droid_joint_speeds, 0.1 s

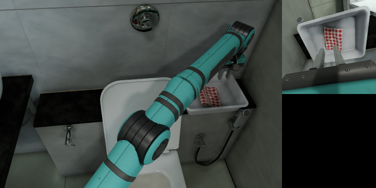R joints 71 57 30 1 89 -48, 426 -1024 764, 4 -5 -100, 38 93 -3, 26. Camera -58 -315 1464, 59 -34 -73, -48 -87 2

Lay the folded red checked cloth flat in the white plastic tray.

done
